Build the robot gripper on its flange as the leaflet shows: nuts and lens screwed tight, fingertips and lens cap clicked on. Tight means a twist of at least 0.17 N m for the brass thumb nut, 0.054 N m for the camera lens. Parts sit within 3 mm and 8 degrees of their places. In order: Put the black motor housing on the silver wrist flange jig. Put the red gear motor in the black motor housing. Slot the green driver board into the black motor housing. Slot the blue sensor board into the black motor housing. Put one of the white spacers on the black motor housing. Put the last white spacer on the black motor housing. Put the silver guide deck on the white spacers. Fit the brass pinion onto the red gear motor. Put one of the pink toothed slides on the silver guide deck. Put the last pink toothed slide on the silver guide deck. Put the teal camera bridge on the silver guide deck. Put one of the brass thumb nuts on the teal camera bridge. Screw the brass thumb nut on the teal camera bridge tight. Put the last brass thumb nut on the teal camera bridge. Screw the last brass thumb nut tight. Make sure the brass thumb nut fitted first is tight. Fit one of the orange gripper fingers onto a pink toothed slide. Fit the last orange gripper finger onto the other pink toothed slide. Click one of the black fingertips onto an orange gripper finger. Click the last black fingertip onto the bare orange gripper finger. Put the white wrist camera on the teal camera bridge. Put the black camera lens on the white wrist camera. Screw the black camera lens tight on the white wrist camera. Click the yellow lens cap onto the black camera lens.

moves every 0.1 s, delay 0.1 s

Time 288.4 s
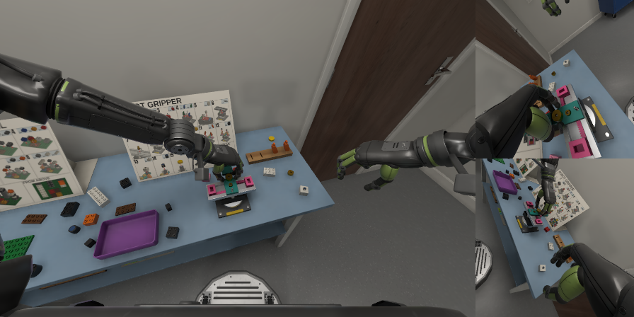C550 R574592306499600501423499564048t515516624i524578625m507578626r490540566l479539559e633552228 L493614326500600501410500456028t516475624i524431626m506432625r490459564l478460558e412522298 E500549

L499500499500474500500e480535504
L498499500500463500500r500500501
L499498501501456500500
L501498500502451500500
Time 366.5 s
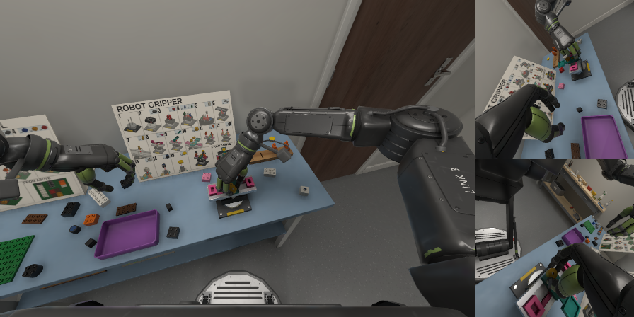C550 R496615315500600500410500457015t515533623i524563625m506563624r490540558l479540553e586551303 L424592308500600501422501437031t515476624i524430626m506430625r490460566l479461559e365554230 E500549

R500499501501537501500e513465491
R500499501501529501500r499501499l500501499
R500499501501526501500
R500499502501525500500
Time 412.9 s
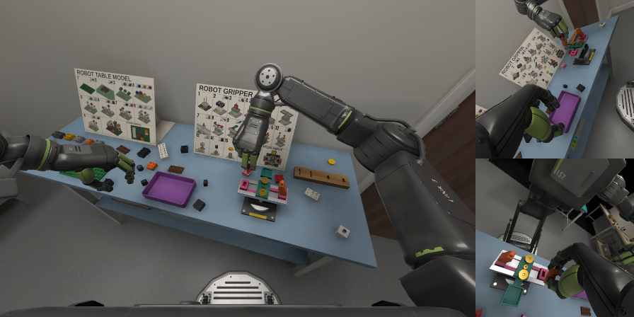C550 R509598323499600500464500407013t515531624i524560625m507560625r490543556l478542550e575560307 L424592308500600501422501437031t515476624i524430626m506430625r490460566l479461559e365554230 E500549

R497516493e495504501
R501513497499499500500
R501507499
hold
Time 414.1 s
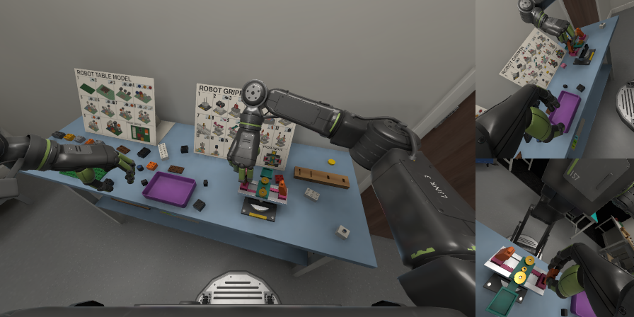C550 R507605320500600500469500405013t515531624i524560625m507560625r490543556l478542550e575562307 L424592308500600501422501437031t515476624i524430626m506430625r490460566l479461559e365554230 E500549

hold
hold
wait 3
R502501499
R502503499
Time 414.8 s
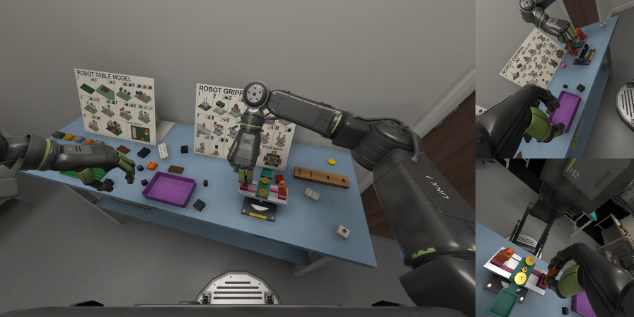C550 R507605319500600500467500406013t515531624i524560625m507560625r490543556l478542550e576562306 L424592308500600501422501437031t515476624i524430626m506430625r490460566l479461559e365554230 E500549

R501504499
R501504499
R501505499
R501507499
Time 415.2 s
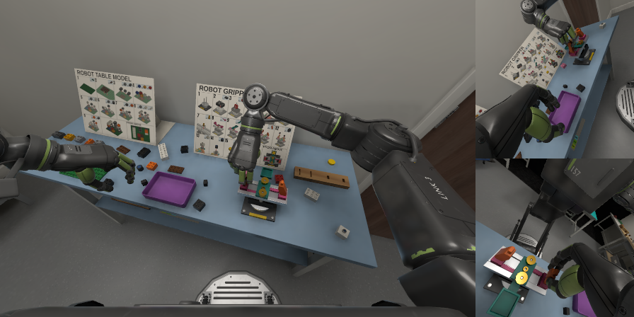C550 R508607319500600500467500405013t515531624i524560625m507560625r490543556l478542550e576564306 L424592308500600501422501437031t515476624i524430626m506430625r490460566l479461559e365554230 E500549

R501505499
hold
hold
Rt502518494i498491497m499491496
Rt501506499i499497499m500497499
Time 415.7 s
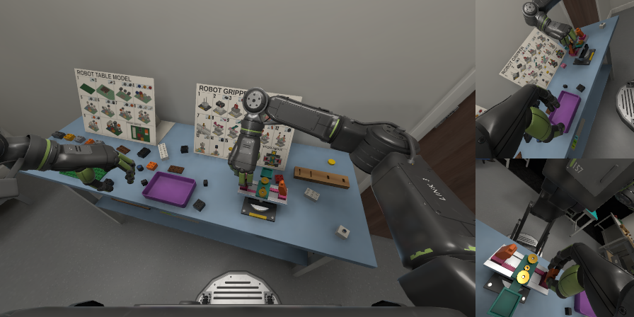C550 R508609319500600500467500406013t515531624i524560625m507560625r490543556l478542550e576565306 L424592308500600501422501437031t515476624i524430626m506430625r490460566l479461559e365554230 E500549

Rt500499500i500501500m500501500
Rt500497500i500503500m500503500
Rt500496500i500505500m500505500
Ri500504500
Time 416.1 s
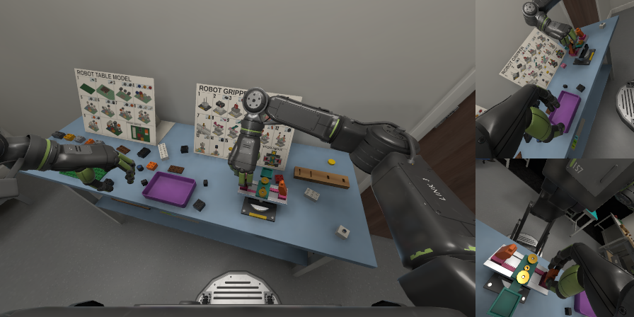C550 R508609319500600500467500405019t515529624i524562625m507562625r490543556l478542550e576565306 L424592308500600501422501437031t515476624i524430626m506430625r490460566l479461559e365554230 E500549

Rt500499500i500504500m500504500r500499502l500499501
Rr501497503l501498505
Rr500499505l500499504
Rr500499503l501498504
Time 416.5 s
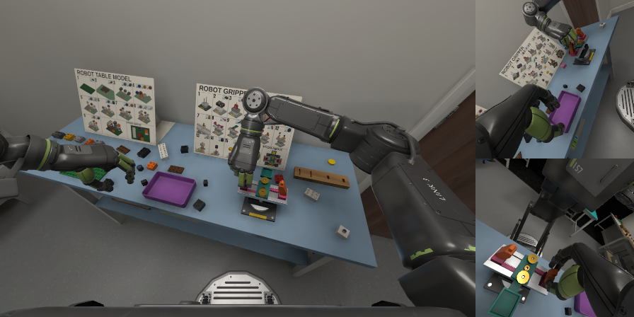C550 R508609319500600500467500405025t515527624i524567625m507567625r490541558l478540553e576565306 L424592308500600501422501437031t515476624i524430626m506430625r490460566l479461559e365554230 E500549

Rr500501505l500499504
Rr500499505l501499504
Rr500499505
R501497499r500500502 L502500500500499500500t500499500i500502500m500501500
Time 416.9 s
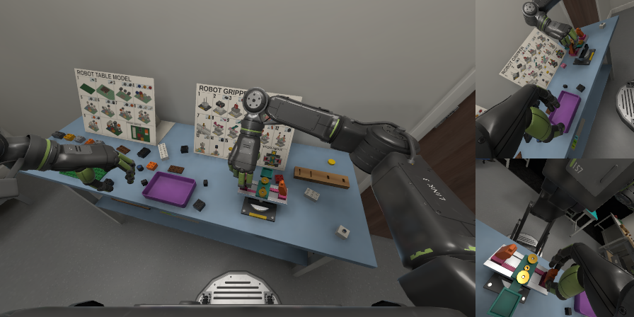C550 R508609319500600500467500405025t515527624i524567625m507567625r490541564l479539558e576565306 L424592308500600501422501437031t515476624i524430626m506430625r490460566l479461559e365554230 E500549

R501486499r500500501l500500501 L508505504500495500500i500501500
R502474499 L516512510500491500500
R505469498e503482501 L525518516500486500500
R509470498500502500500 L531523520500483501500
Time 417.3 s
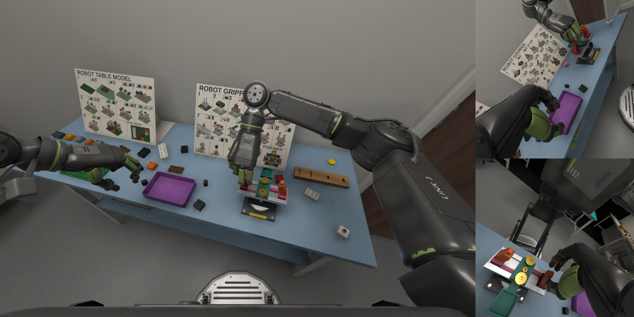C550 R508604320500600500467500405025t515527624i524567625m507567625r490540566l479539559e576562307 L428595310500600501427501432029t515475624i524431626m506431625r490460566l479461559e365554234 E500549

R520479496500514500500 L533525522501481501500
R530489494500526501500 L534526523501480500500
R538495492500533501500 L535526522501479500500
R542497490500534500500 L535526523501479501500
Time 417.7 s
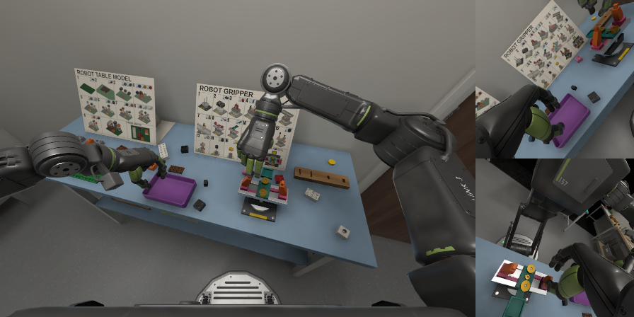C550 R517595318499600500444500417025t515527624i524567625m507567625r490540566l478539559e594559299 L443608321500600500451500413029t515475624i524431626m506431625r490460566l479461559e370552258 E500549

R543497490500534500500e557498460 L535527523502479500500
R542497491500534501500e554495454 L534527523502479500500
R542497491500535501500 L533527524501479500500
R542498491500534500500 L532526523501480501500e543517550
